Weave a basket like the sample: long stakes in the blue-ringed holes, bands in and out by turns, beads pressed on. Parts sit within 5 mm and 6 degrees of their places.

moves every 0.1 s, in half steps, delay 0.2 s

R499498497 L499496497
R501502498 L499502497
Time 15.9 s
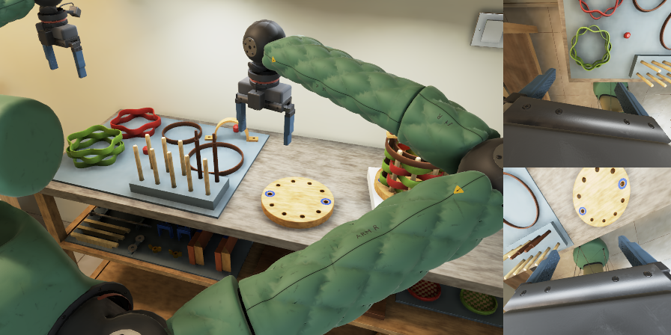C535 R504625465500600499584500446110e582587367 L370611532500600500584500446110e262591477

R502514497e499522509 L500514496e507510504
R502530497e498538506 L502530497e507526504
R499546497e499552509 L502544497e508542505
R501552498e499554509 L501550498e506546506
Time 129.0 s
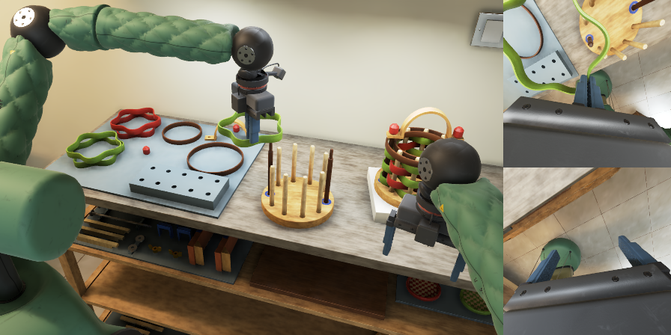C535 R573650388499600499584500446110e585643273 L500628465499600500549501413003e377572495

L570500457501520498500e588516481
L546508473501514498500e564516489
L520512487e537514498
L503512495e521514501
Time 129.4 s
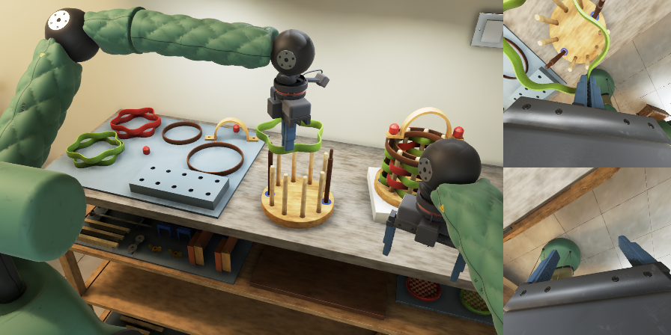C535 R573650388499600499584500446110e585643274 L518627454499600500531500405003e396572490

L496506500500500500500e515510503
hold
hold
hold
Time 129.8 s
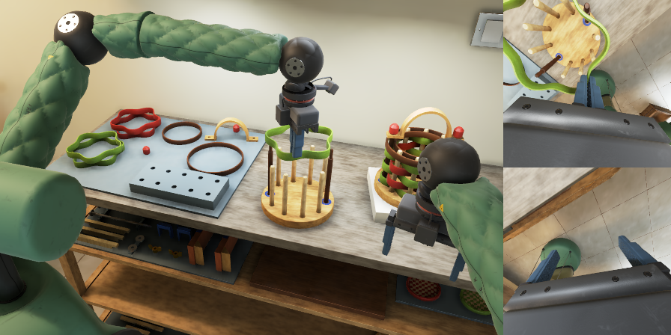C535 R573649388499600499584500446110e585643274 L521630453500600500528500404003e400574490

L498504499
L498512499
L498522499
L498526499
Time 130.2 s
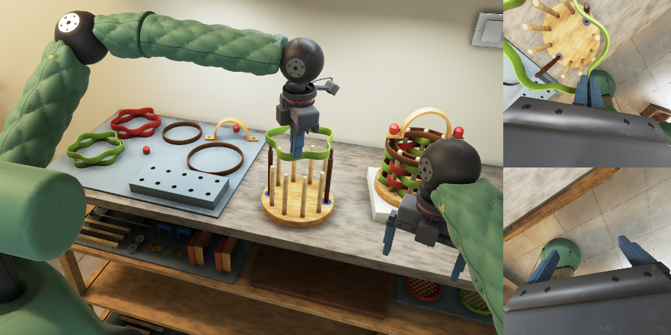C535 R573650388499600499584500446110e585643273 L521630452500600500528500404003e400574490

L500528500
L500530500e516516505
L498530499e514514504
L497528498e514516504
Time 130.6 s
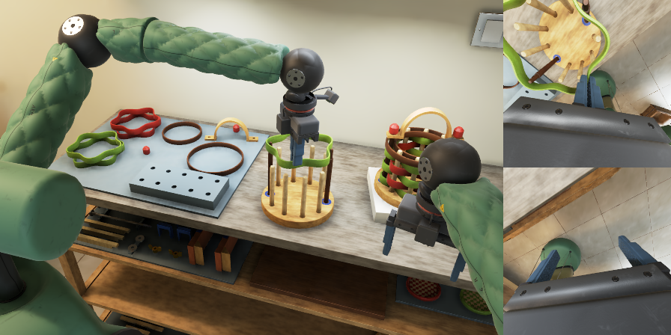C535 R573650388499600499584500446110e585643273 L522636452500600500528500404003e401576491

L497524498e515518507
L497518501e513516506
L497508501
hold
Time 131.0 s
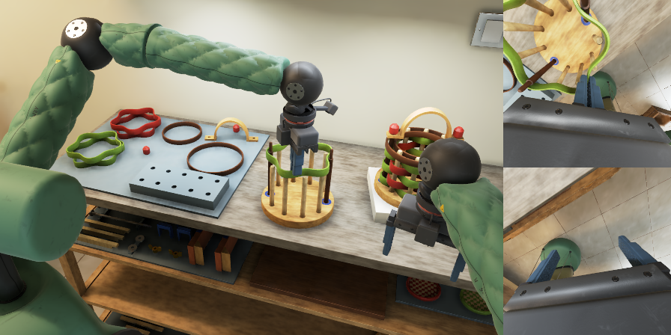C535 R573650388499600499584500446110e585643273 L522642452500600500528500404003e402578492

hold
hold
hold
L498508499
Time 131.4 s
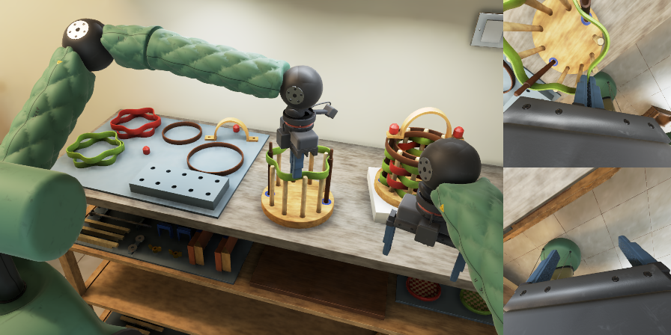C535 R573649388499600499584500446110e585643273 L522644452500600500528500404003e402578493

L498524499
L497546501
L497560501e518528512
L496568500e520530513
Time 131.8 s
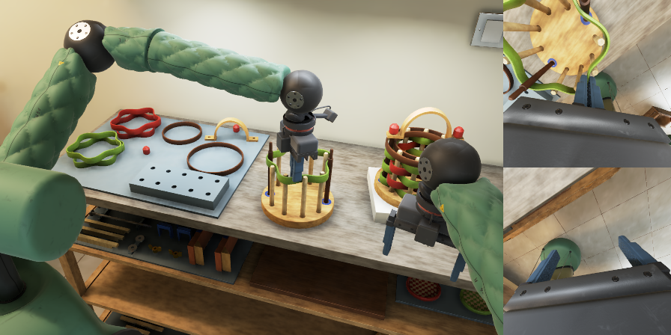C535 R573649388499600499584500446110e585643273 L522647452500600500528501404003e402579493

L497566498e521530511
L497552498e520528510
L498536499500500500515e517522506
L498514499
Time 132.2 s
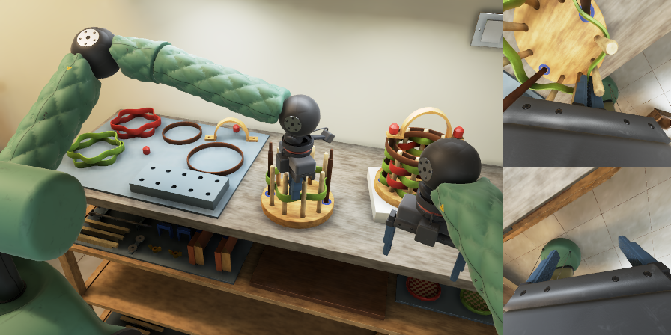C535 R573650388499600499584500446110e585643273 L522662452500600500529500404003e404584496

hold
hold
hold
L497498501
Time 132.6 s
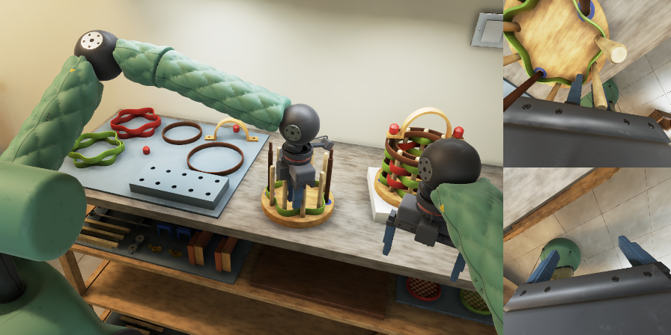C535 R573649388499600499584500446110e585643273 L522665452500600500528501404018e405586496

hold
hold
hold
L497480498
L497458498
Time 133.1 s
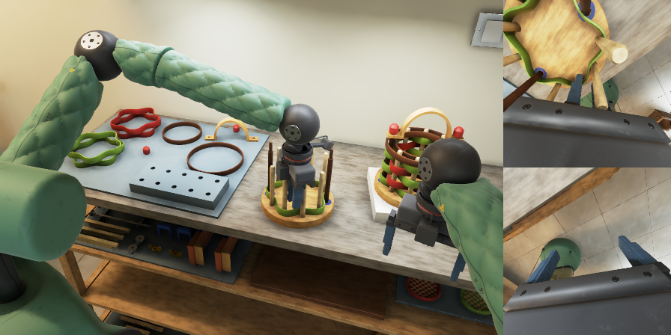C535 R573650388499600499584500446110e585643273 L522665453500600500528500404018e405586496

L498424499e498480489
L497400501e495472482
L496390500e493468481
L492396502e490472482
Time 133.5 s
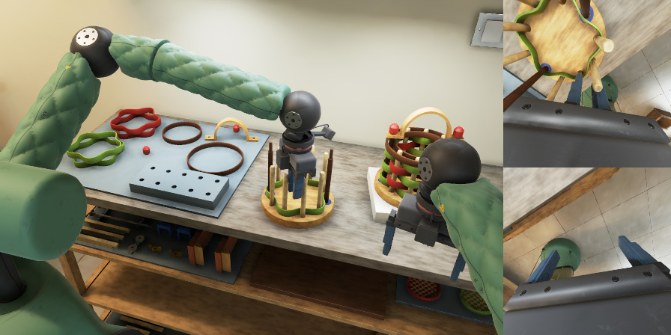C535 R573649388499600499584500446110e585643273 L522655452500600500528500404018e404583495

L480424509500496500500e484480492
L462454518500494500510e469490504
L437482535500490500500e446500520
L415500547500488500500e427506529
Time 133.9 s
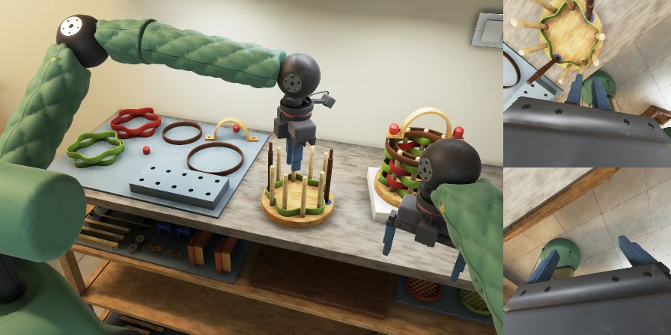C535 R573650388499600499584500446110e585643274 L519637453500600500530500405018e399576492

L404510557500486500500e412512533
L400512562500484500500e408516531
L401514565500484500500e407520530
L403514566500484500500e407522526
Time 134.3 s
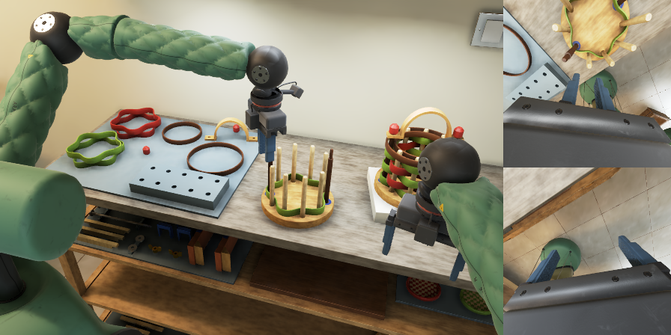C535 R573649388499600499584500446110e585643274 L502637464500600500538500408028e383576497

L404514567500484500500e409524522
L403514569500484500500e409526520
L404514571500484500500e410528518
L407514571499484502500e412530515
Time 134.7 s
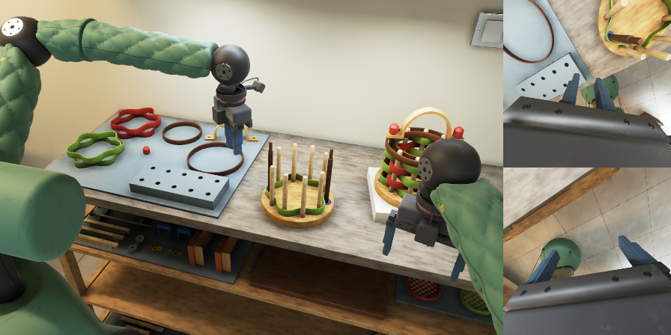C535 R573650388499600499584500446110e585643273 L483641477501600500549500413028e361579502

L408514569499484502500e415532510
L406514572502484501500e415536507
L408514572502484501500e416538505
L410512573500484500500e420538503
